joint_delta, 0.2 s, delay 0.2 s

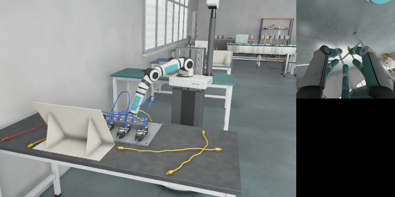R joints 31 93 62 47 51 -147, 562 -133 561, 11 61 -79, 19 77 61, 41, tips 0 -28 147, 27 -9 147, 17 23 147, -17 23 147, -27 -8 147. Torso joints 704. Base. Camera 2155 641 1499, -87 -41 -29, -43 90 1

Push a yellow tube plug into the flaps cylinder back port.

R444519502541468511499t500500500i500500500m500500500r500500500l500500500 B500500500
